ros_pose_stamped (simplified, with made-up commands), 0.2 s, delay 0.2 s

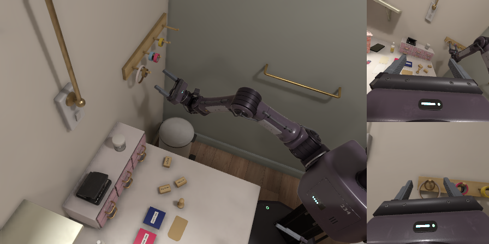R 426 -776 351, 61 -55 57, -74 -64 18, 80. L 430 2 375, 46 -89 -7, -81 -45 37, 110. Camera 825 2 1267, -34 -47 -81, -88 47 9
right_pose: {position: {x: 0.4259, y: -0.7756, z: 0.3508}, orientation: {x: 0.448, y: -0.117, z: 0.788, w: 0.406}}
right_gripper: {position: 0.0799}
left_pose: {position: {x: 0.4298, y: 0.0021, z: 0.3750}, orientation: {x: 0.686, y: -0.255, z: 0.503, w: 0.459}}
left_gripper: {position: 0.1100}

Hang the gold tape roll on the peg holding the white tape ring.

right_pose: {position: {x: 0.4134, y: -0.7619, z: 0.3493}, orientation: {x: 0.445, y: -0.115, z: 0.789, w: 0.407}}
left_pose: {position: {x: 0.4301, y: 0.0016, z: 0.3749}, orientation: {x: 0.686, y: -0.255, z: 0.504, w: 0.459}}
